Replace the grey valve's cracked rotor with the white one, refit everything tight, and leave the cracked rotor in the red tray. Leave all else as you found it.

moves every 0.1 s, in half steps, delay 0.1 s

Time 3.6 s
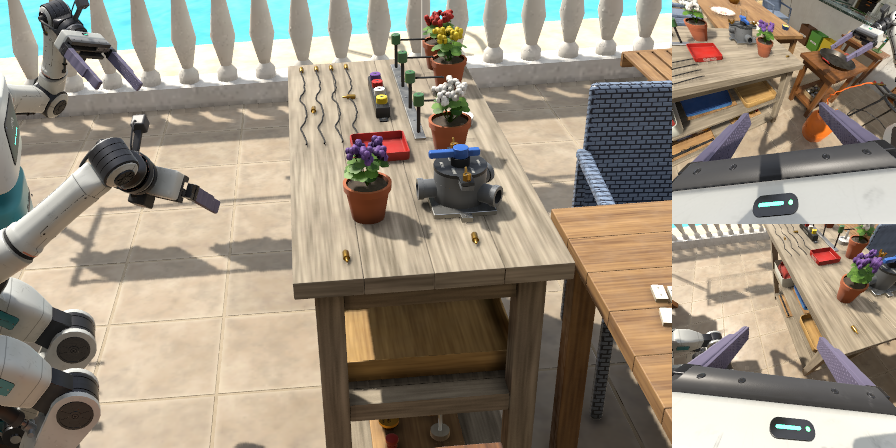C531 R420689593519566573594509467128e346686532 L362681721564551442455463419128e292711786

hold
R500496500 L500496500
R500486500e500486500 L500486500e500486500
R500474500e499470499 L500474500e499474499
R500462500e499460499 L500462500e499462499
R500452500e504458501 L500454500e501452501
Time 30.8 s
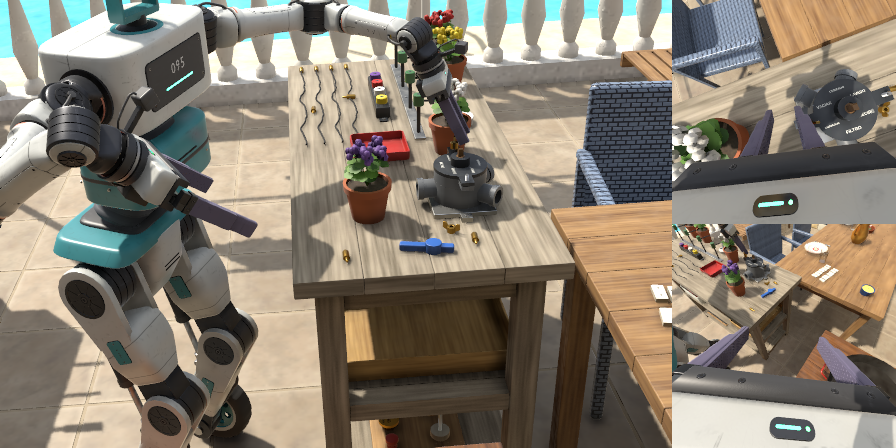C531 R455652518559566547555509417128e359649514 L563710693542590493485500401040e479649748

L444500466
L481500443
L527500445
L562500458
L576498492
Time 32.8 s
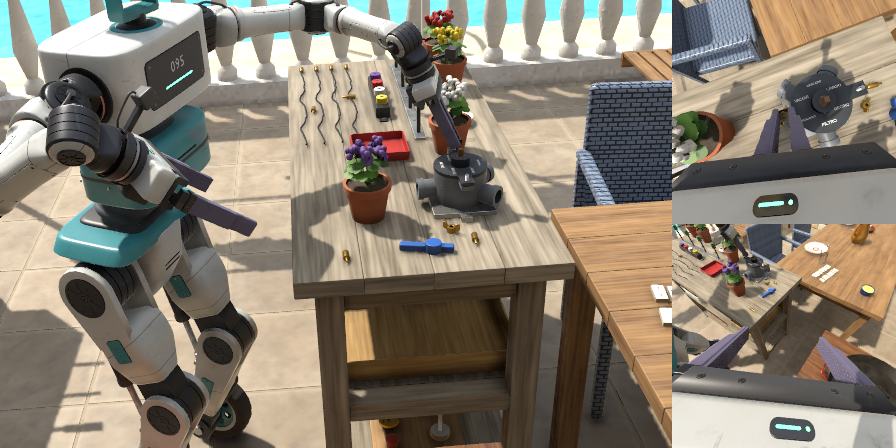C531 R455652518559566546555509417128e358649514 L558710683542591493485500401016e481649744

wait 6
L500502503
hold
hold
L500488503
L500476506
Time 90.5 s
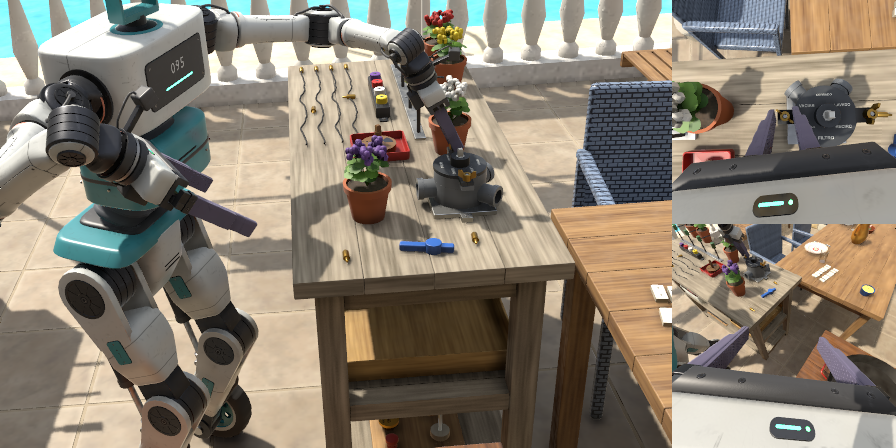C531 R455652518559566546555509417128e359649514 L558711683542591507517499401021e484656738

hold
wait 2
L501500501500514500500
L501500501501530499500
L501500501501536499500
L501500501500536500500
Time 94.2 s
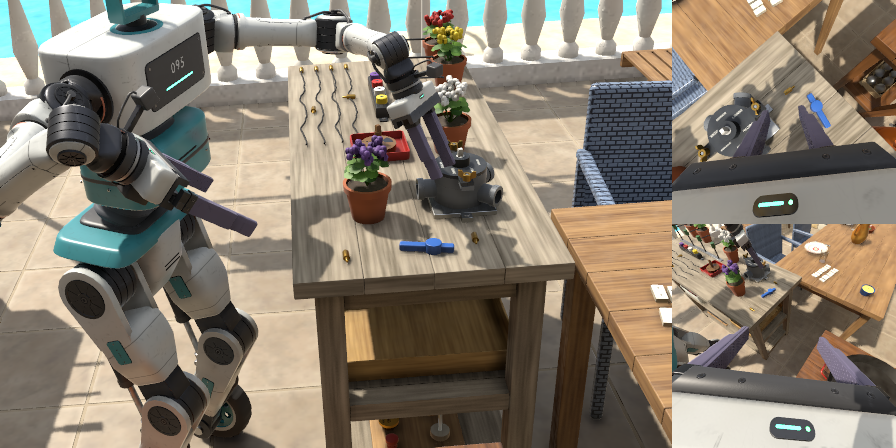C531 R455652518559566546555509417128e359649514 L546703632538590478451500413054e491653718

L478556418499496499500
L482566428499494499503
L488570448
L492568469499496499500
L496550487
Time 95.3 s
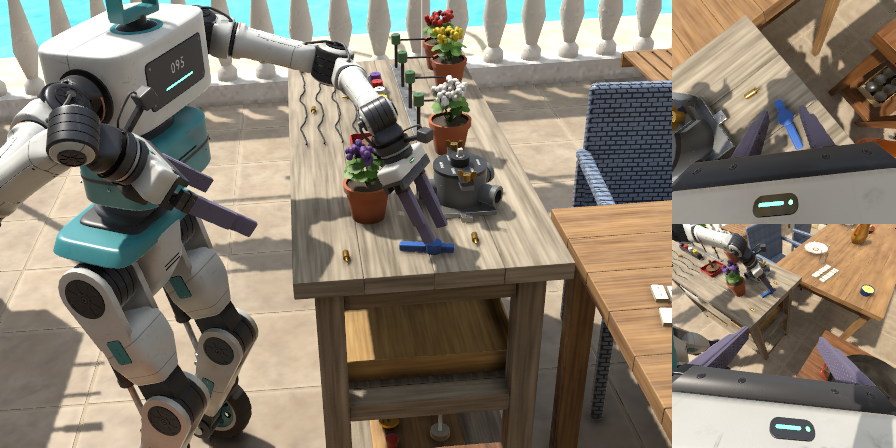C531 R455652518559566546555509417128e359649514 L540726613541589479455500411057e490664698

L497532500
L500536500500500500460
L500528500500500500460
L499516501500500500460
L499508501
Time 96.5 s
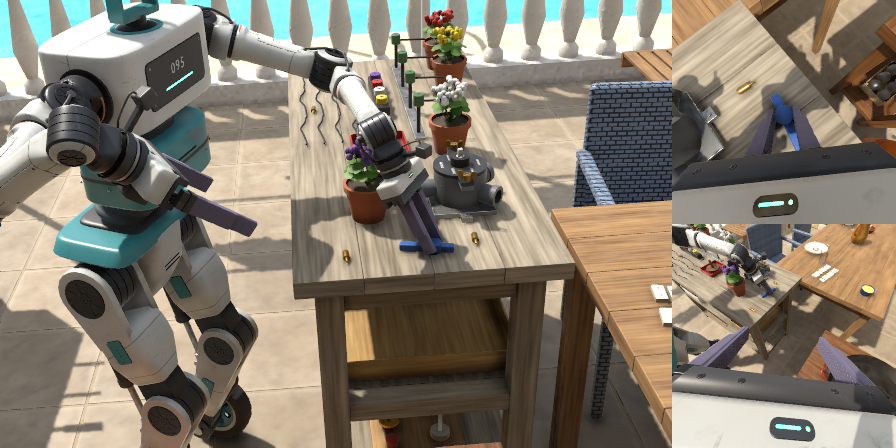C531 R455652518559566546555509417128e359649514 L540734613540589479455500411032e489668698

L503448503
L503422509500498500500
L508404520500496500500
L513400533501494501500
L520406548501494501500
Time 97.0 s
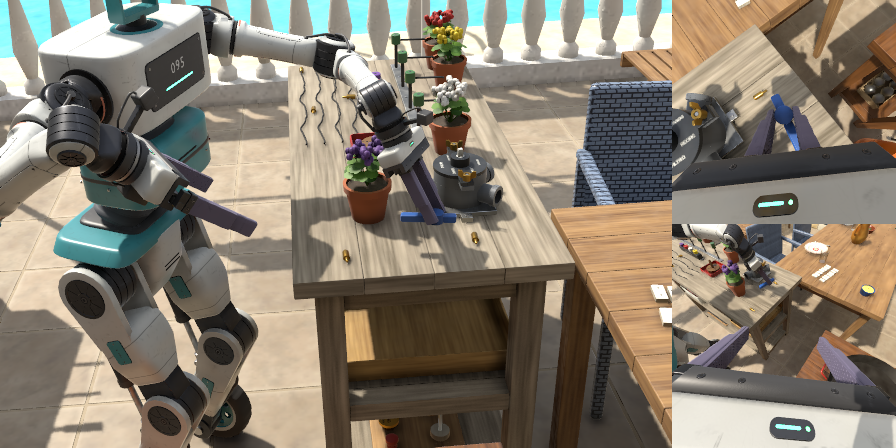C531 R455652518559566546555509417128e359649514 L542712617541589480458499409032e492658702

L525414562500494500500
L529428575500492500500
L532440586500490500500
L536456594501490501500
L539470599501490501500
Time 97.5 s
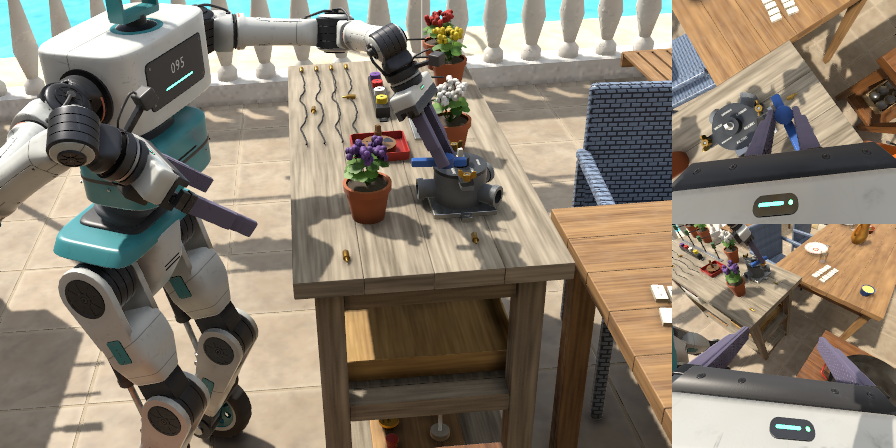C531 R455652518559566547555509417128e359649514 L549694636542589483464499407032e492651713

L540486603501490499500e485486568
L538502601501490499500
L532524584500490500500
L524540561500490500500
L514536534
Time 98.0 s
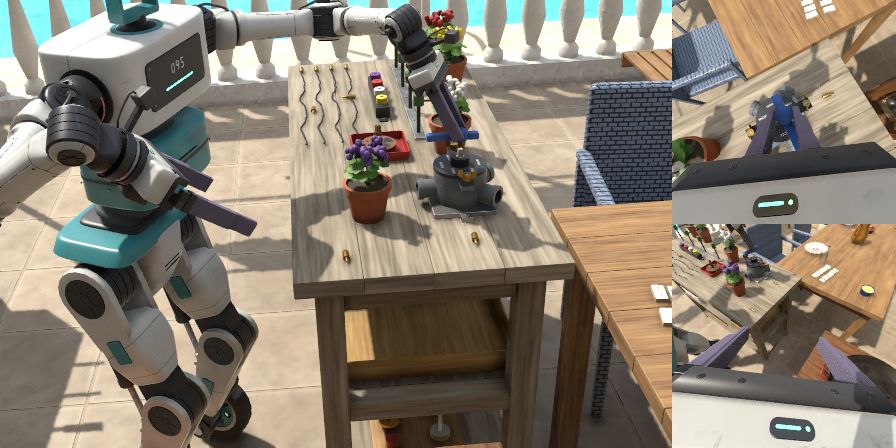C531 R455652518559566546555509417128e359649514 L558695661544589487473499404032e488649730

L504522510
L499510501
hold
hold
hold
L500504497
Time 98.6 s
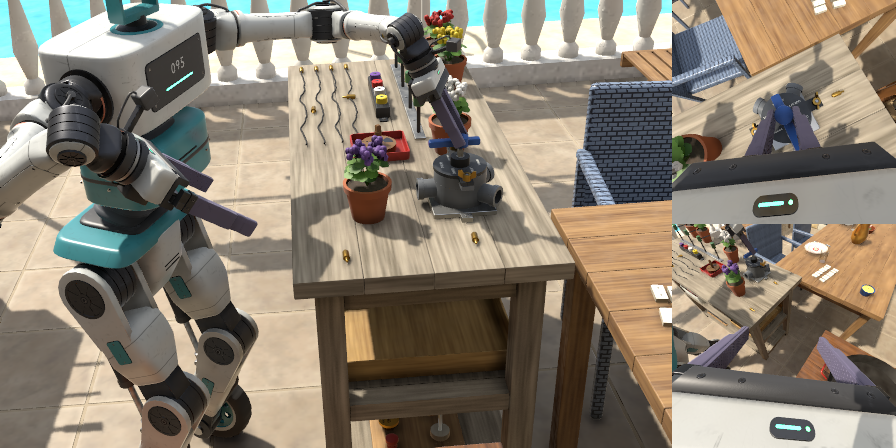C531 R455652518559566546555509417128e359649514 L559699664544589488474500403032e487652733

L500508497
L500516500
L500522500
L500522500
L500518500
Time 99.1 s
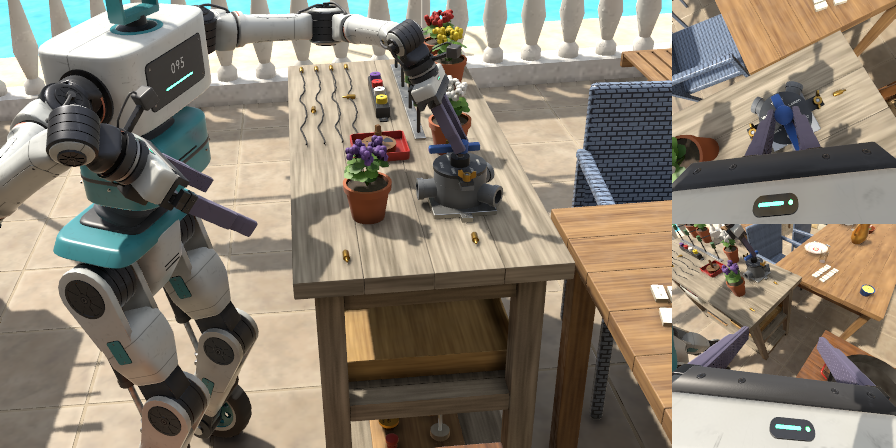C531 R455652518559566546555509417128e359649514 L559703664544589488474500403032e487653733

L500514500
L500508500
L500504500
hold
hold
L500502500500498500520
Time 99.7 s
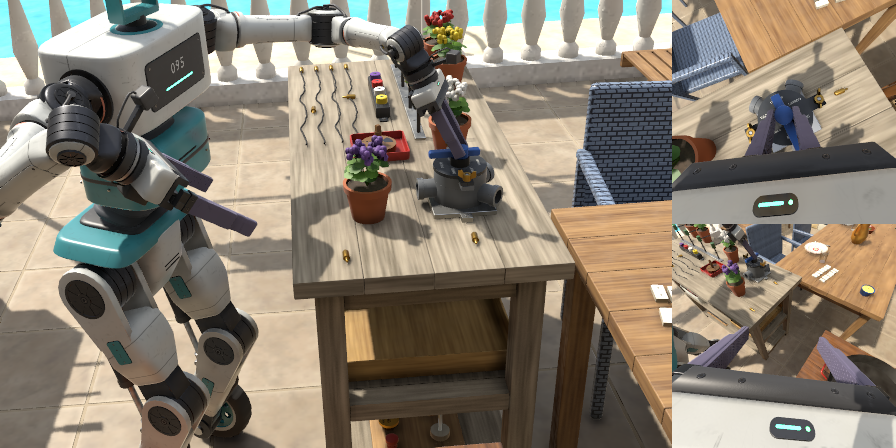C531 R455652518559566546555509417128e359649514 L559706664544589488474500403032e486654733

hold
hold
hold
hold
L500500500
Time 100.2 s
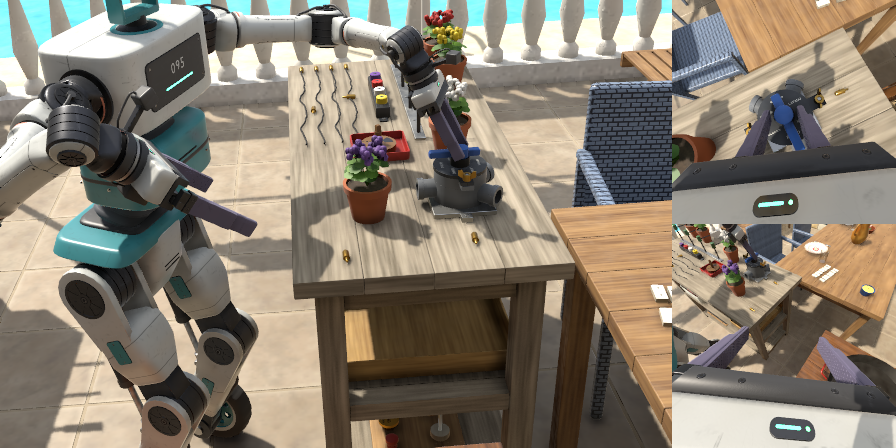C531 R455652518559566546555509417128e359649514 L559706664544589489475500403052e487654733

L500488500
L500468500
L496446501500500500504
L484428504
L472422508500500500507
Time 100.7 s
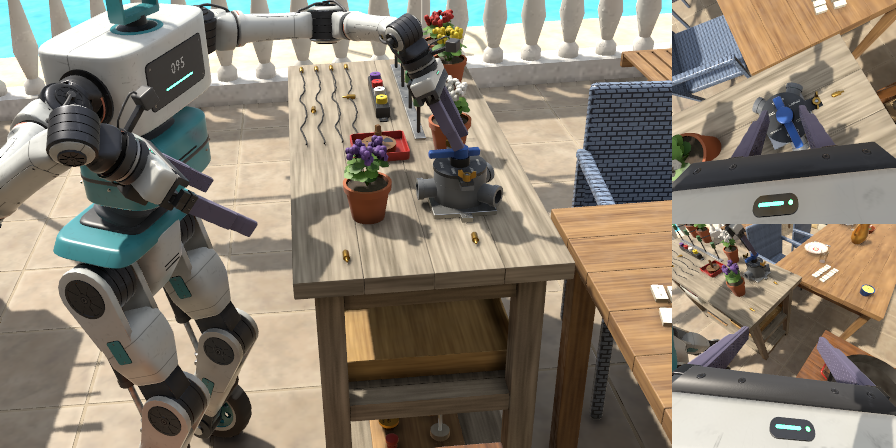C531 R455652518559566546555509417128e359649514 L558698664544589489475500403056e487652733

L460422511
L452430514501500501507
L446442517
L452462514
L465488510499500501500
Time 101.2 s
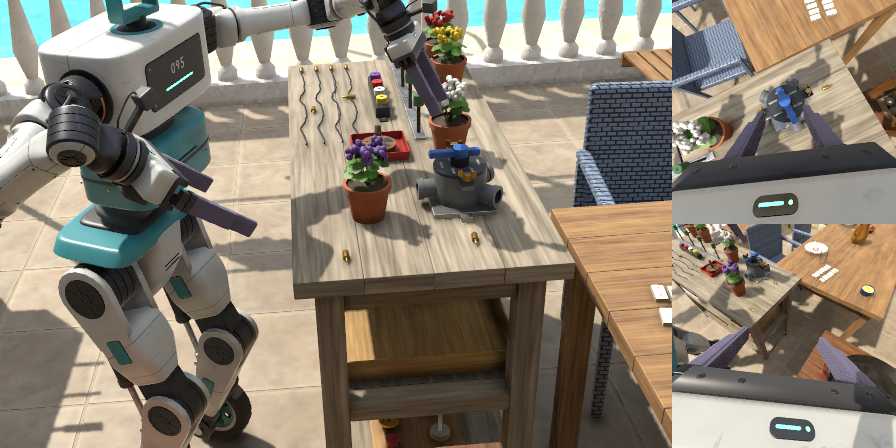C531 R455652518559566547555509417128e359649514 L546679667545589489475500403070e485645738

L480502506
hold
hold
L500502500
hold
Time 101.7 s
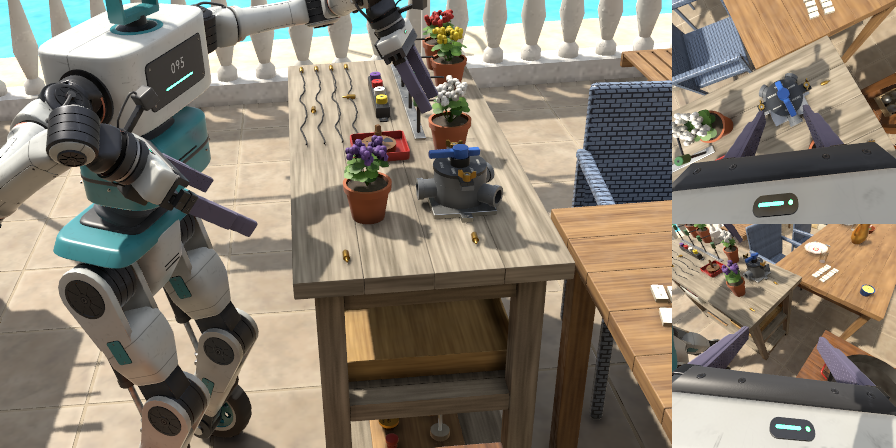C531 R455652518559566546555509417128e359649514 L542678668544589488475500403070e484644741

hold
hold
hold
hold
hold
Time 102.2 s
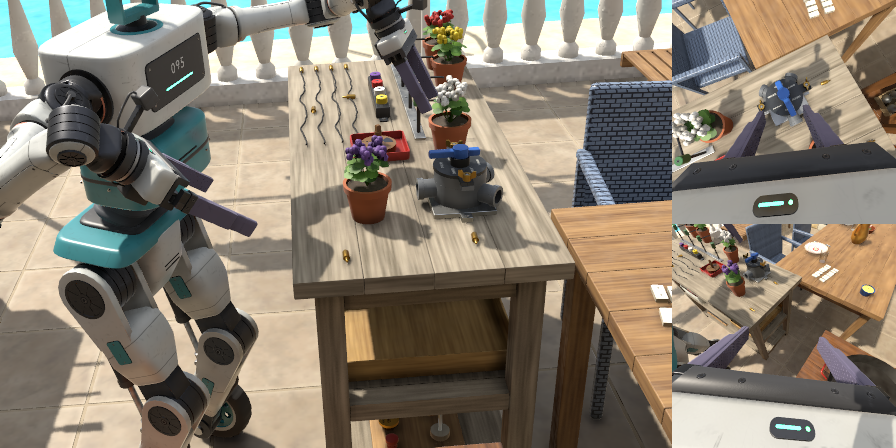C531 R455652518559566546555509417128e359649514 L542678668544589488475500403070e484645741

done
